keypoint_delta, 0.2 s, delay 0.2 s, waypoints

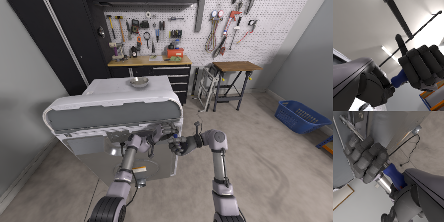R 3 451 303, -86 -44 -25, -47 88 5, 3, tips 8 19 124, 21 39 64, 5 37 64, -11 34 61, -26 34 53. L 56 484 394, 98 3 18, -3 100 -1, 0, tips 13 -46 122, 21 -49 125, 5 -47 124, -11 -48 122, -30 -57 109. Base. Head 0 40. Camera 1385, 0 64 76, 100 0 0

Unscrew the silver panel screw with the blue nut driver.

R497496507509490488493521492t498489499i501506502m500508503r500504497l499506503 L492493502499507502500498502t508464477i498521489m500509495r500506497l499502500 B500500500
